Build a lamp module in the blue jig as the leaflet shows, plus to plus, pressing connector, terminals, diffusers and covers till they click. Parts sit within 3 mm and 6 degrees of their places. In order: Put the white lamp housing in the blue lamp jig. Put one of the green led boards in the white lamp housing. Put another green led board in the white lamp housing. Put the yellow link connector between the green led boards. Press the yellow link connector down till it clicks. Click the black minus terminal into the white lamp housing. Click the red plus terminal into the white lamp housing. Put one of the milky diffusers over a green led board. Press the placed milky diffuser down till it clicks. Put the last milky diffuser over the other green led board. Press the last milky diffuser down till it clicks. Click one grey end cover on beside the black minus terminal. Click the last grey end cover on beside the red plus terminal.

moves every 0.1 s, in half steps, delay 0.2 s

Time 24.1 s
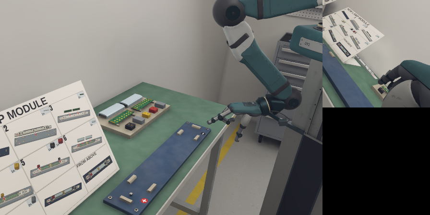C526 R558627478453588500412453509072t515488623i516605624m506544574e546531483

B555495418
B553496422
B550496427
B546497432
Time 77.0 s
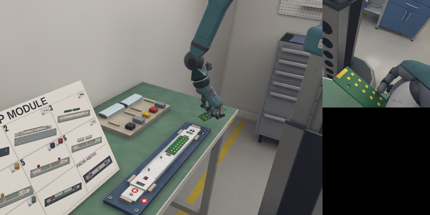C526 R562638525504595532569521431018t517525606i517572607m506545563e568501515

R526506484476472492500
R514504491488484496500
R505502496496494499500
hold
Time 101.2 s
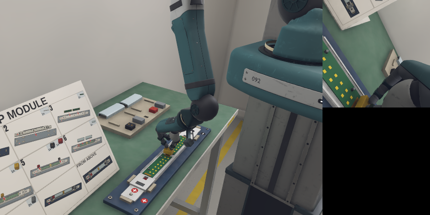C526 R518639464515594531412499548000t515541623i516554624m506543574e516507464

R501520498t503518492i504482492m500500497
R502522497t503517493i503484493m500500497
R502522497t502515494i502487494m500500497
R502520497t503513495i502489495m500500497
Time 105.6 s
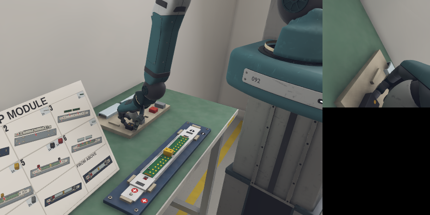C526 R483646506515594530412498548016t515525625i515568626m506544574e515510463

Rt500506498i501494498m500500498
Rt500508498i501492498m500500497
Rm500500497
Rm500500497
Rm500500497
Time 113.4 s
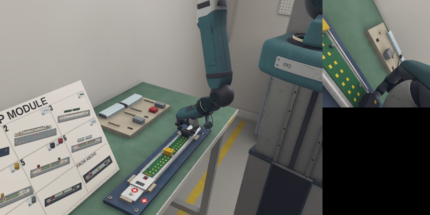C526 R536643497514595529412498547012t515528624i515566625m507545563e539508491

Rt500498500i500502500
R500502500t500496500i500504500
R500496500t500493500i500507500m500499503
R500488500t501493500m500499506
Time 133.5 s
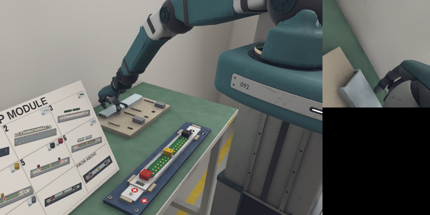C526 R460646536517593533413498550037t515511624i516582626m506544574e514534455

Rt500506500i500496500
hold
Ri500495500
Rt500504500i500495500
Rt500504500i500494500
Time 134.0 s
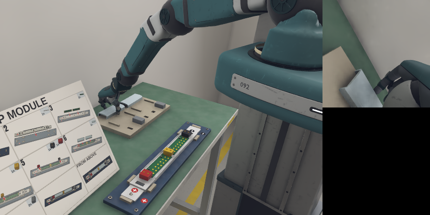C526 R460646536517593534413498550031t515515624i516579626m506544574e514534455

Rt500499500i500498500
Rt500504499i500495499m500500499
Rt500508499i500492499m500500497
hold
Rt501509499i501492499m500500497
Rt501509499m500500497
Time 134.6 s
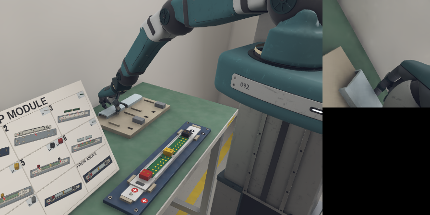C526 R460646536517593534413498550027t515517624i515575626m506544572e514534455

Ri501491498m500500497
Rm500500497
R500498500
R500488500t500509499m500500497
R501472498
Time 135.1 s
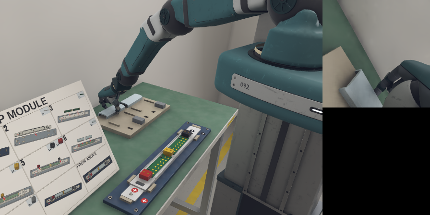C526 R460646536517593534413498550027t515517624i515575625m506544567e514534455

R507452490m500500497
R515440476
R533452447
R551476423i501492499m500501499
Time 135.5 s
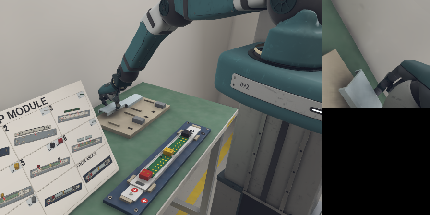C526 R461641535517593534413498550027t515517624i515575625m506544565e513527457

R560494410
R561502409
R561504409498498499500
R561504409
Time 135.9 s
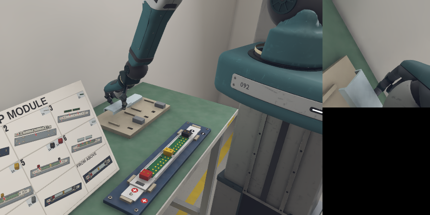C526 R469634522516593534413497549027t515517624i515575625m506545563e512508458

R563504410
R563506410500500500500
R563506410
R561504409
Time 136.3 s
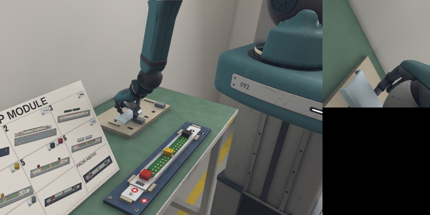C526 R482635503517593534413498549027t515517624i516575625m506545563e512500457

R560504410
R560504410
R561504409498498499500
R561504409
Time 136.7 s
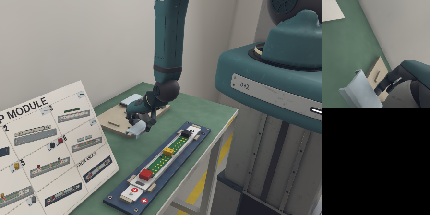C526 R494635484516592534413497549027t515517624i516575625m506545563e512498456

R560504410500498500500
R558504413
R546504430
R534502450
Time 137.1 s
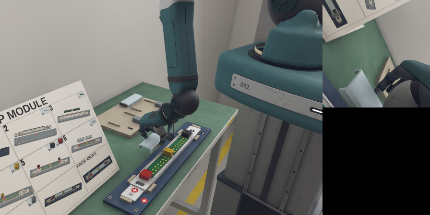C526 R506636465516593534412497548027t515517624i516575625m506545563e511501456

R519502474
hold
hold
hold
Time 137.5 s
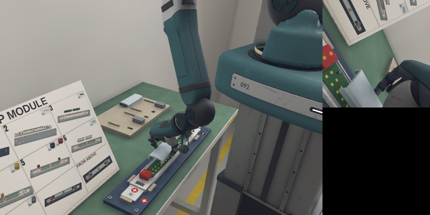C526 R514636454516593535412497547027t515517624i516575625m506545563e510507456

hold
B501500500
B509500500
B520500500
B527500501
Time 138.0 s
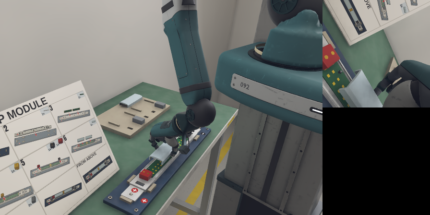C526 R514637454516593534412497547027t515517624i516575625m506545563e510507456

B522500501
hold
hold
hold
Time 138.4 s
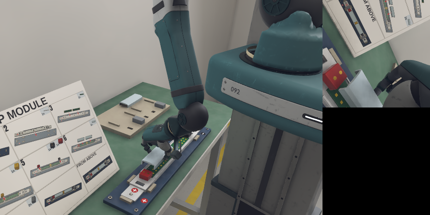C526 R507637447516592535412497547027t515517624i516575625m506545563e504507450

hold
hold
hold
hold
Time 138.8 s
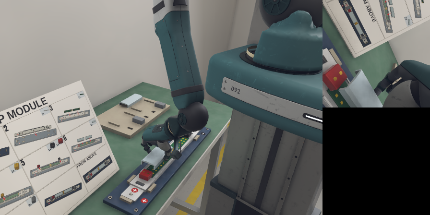C526 R508637447516593534412497547027t515517624i516575625m506545563e504507450

hold
hold
R505512504500500497500
R510524510500502497500
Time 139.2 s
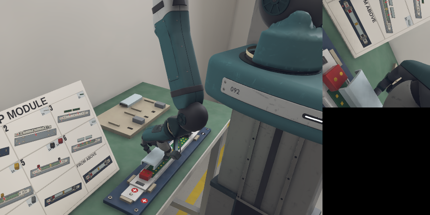C526 R508637447516593534412497547027t515517624i516575625m506545563e504507450

R510530510500502497500
R505526504
R501516498
hold
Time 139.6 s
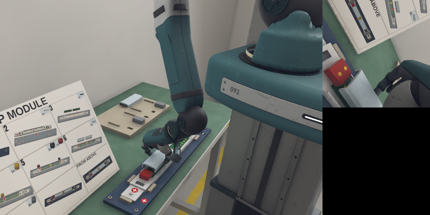C526 R509641449518592534412499548027t515517624i516575625m506545563e506511451

R500500500
hold
hold
R500502500
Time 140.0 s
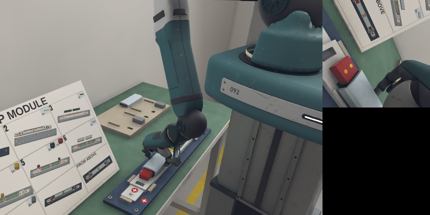C526 R509643449518592534412499548027t515517624i516575625m506545563e506513451

R500506500
R500508500
R500506500
hold
hold
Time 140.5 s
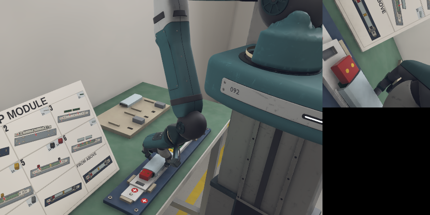C526 R509644449518592534412499548027t515517624i516575625m506545563e506514451

hold
Rt501504500i500496500
Rt499500500i500499500
Rt500498500i500502500
Rt500496500i500504500
hold
Rt500498500m500500501
Rm500499505
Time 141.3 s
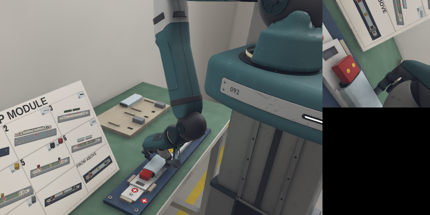C526 R509644449518592534412499548032t515514625i515578626m506545563e506514451

Rm500498507
R500496500m500499507
R500488500m500500506
R500482500t500505500i500495500m500501505
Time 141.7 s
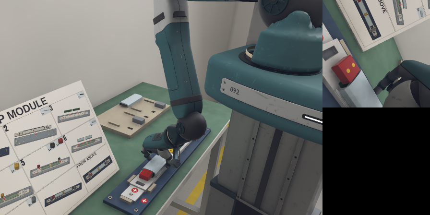C526 R509644449518592534412499548033t515513625i515579626m506543569e506514451

R501480498
R501486498t500505500i500495500m500500501
R500492500t500505500i500496500
Rt500504499i500495499
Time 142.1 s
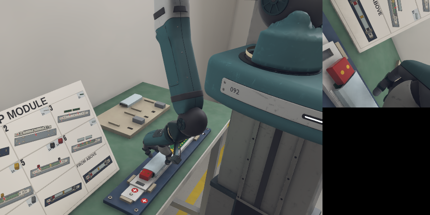C526 R509641448518592534412499548027t515517625i515575626m506544574e506511451

Rt501514497i501485497m500500498
Rt500501500i500498500m500500501
Rt501509498i501491498m500500499
Rt499497501i499505501m500500501
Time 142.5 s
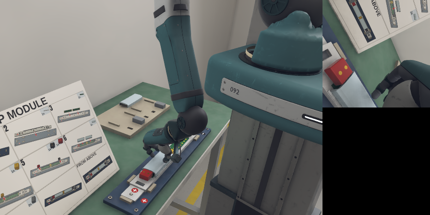C526 R509640449518592534412499548012t516527623i516564624m506543573e506510451

Rt500506499i500494499m500500499
R500502500t499499501i499502501m500500501
R500506500t501508499i501492499m500500499
R500510500t500497501i500503501m500500501
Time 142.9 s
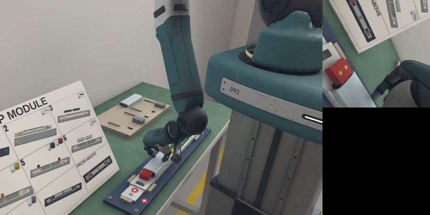C526 R509640449518592534412499548010t515529623i516564624m506543573e506510451

R500512500t501509498i501492498m500500499
R502516501t500497501i499504501m500500501
R502520501t500497501i499505501
R502524501i499506501
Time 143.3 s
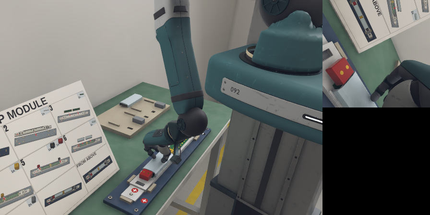C526 R509641449517592535412498548008t515529624i515563624m506543573e506511451

R502526501i499507502
R503526500
Ri499508503
R503520500i499509503
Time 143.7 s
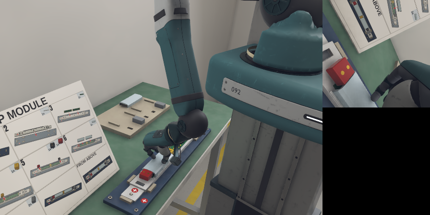C526 R509641449516592536412497548011t515527624i515562623m506543574e506512451

R503510500i499510503
R502500501t501486500i500525502
R500488503t501484500i501531501
R499476504t500487500i501520499
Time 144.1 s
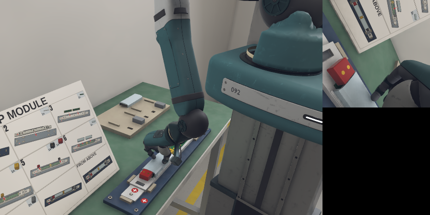C526 R510641448517592535412498548013t515526625i515565625m506543574e506512451

R502468501i500500499
R503476500i500492500
hold
Ri500496500
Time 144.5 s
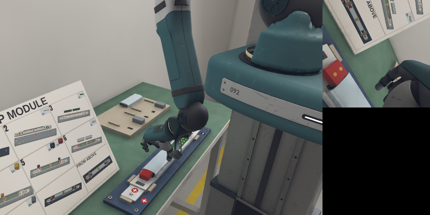C526 R509636449518592534412499548039t515511625i515588625m506543574e506507451

hold
hold
B497500500
B490500500
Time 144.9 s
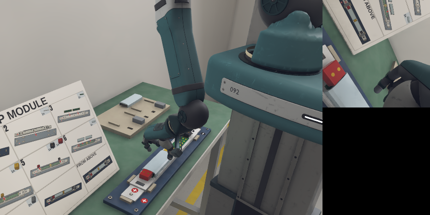C526 R510636449518592534412499548037t515511625i515582626m506543574e506506451

B479500500
B467500500
B457500499
B448500499
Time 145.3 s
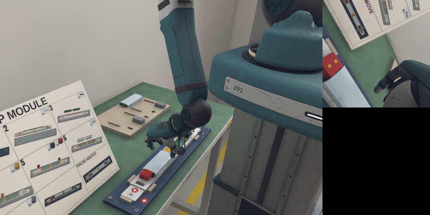C526 R513636453518592534412499548037t515511625i515582626m506543574e509506454

B440500499
B434500499
B431500499
B429500499
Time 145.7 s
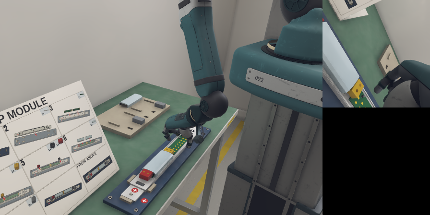C526 R528636469518592534412499548037t515511625i515582626m506543574e522506469

B430500500
B432500500
B437500500
B443500499
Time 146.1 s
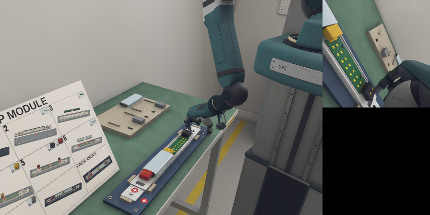C526 R547636491518592534413499548037t515511625i515582626m506543574e541506491

B452500499
B461500500
B472500500
B483500500
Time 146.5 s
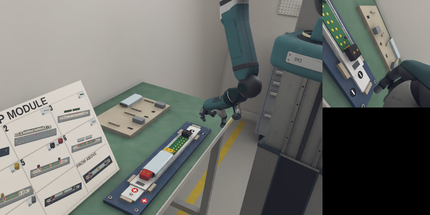C526 R562636508518592534413499549037t515511625i515582626m506543574e557506509

hold
hold
hold
hold
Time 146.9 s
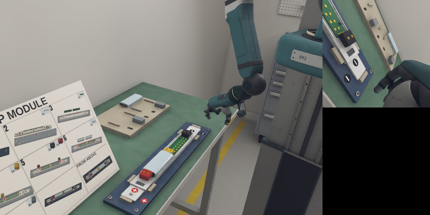C526 R566636513518592534413499549037t515511625i515582626m506543574e562506515

hold
R478500514499498502500
R450498528499496502500
R426496545496494502500
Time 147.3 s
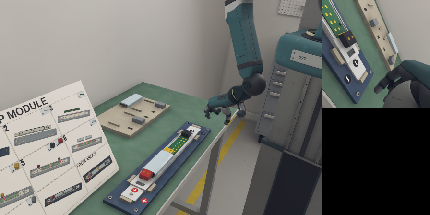C526 R566636513518592534413499549037t515511625i515582626m506543574e562506515

R414496554495496504500
R406496558495496504500
R402496558495496504500
R402496558493498503500
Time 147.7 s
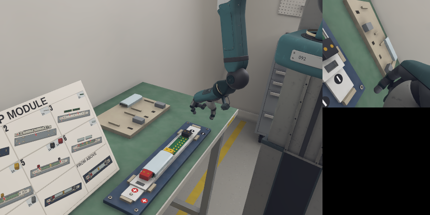C526 R550635522515594532411498546037t515511625i515582626m506543574e558500511

R402494558495498504500
R403494556495500504500
R403496556495500504500
R403496556495500504500
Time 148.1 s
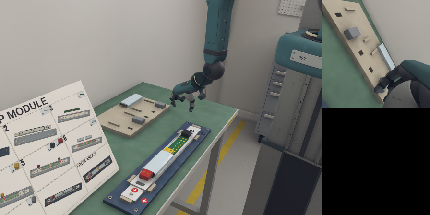C526 R530635534512595529410498544037t515511625i515582626m506543574e555496507

R403496556495500504500
R405496557495502504500
R405496557495502504500
R403496556495502504500
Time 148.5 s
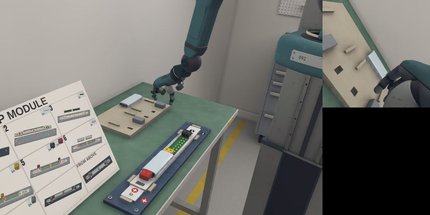C526 R508634548511596524411499545037t515511625i515582626m506543574e551500504

R402496558495502504500
R405502557
R411510555498502503500
R432522540498502503500
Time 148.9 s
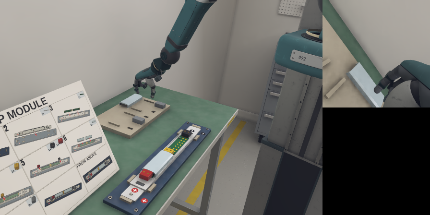C526 R491634558510597521411499546037t515511625i515582626m506543574e549507503

R458528524498502503500
R481522509
R493510503
hold
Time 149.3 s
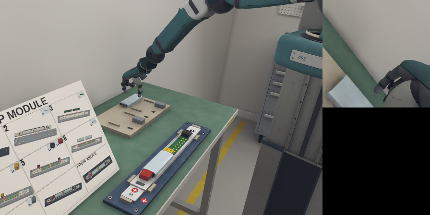C526 R479638566509598518412499547037t515511625i515582626m506543574e548524502

hold
R501516498
R501532498
R501538498
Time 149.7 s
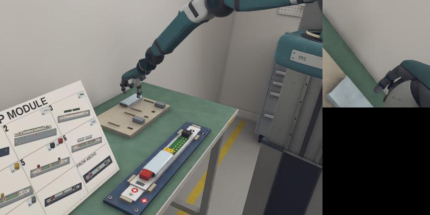C526 R478639566508598519412498547037t515511625i515582626m506543574e548527501

R499530502502500501500
R500518500
hold
R500500500
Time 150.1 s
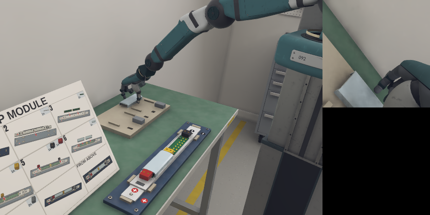C526 R478646566508598519412498547037t515511625i515582626m506543574e550535500

Rt500503500i500495500
hold
Rt500504500i500495500
Rt500504500i499495500
Rt500504500i499495500
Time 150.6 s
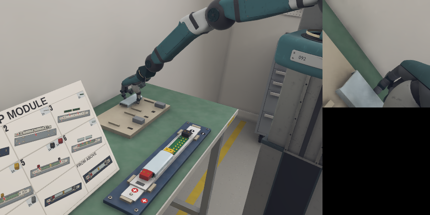C526 R478646566508598519412498547033t515513625i515579626m506543574e550537500

Rt500504500i500494500
Rt501502499i501497499
Rt501506499i501493499m500500498
Rt501508499i501492499m500500497
Rt500509499i501492499m500500497
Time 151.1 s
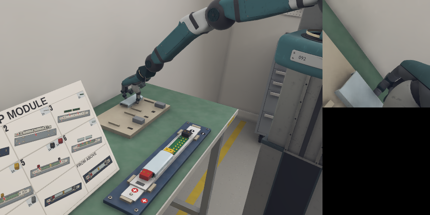C526 R478646566508598519412498547029t515515624i515574625m506543574e550536500

Rt500509499m500500497
Ri501492498m500500497
Rm500500497
R500498500
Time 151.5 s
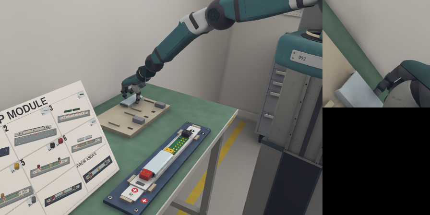C526 R478646566508598519412498547027t515516624i516573626m506543570e550537500

R500486500m500500497
R501468498
R511448488i500492499m500500497
R528440475
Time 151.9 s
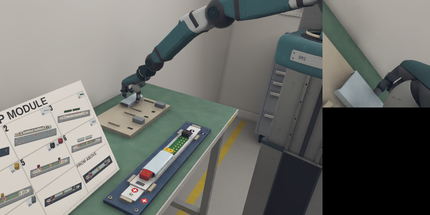C526 R478643566508598519412498547027t515516624i516573625m506543566e549532501

R551454453m500501498
R573478432
R583496422
R584502420
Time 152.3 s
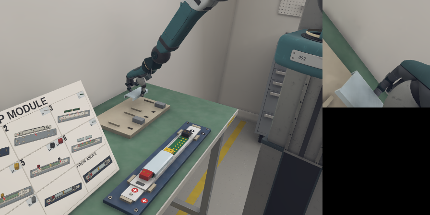C526 R486635559507598519412497547028t515516624i515573625m506544564e548515502

R584504420
R586504421
R586506421
R586506421
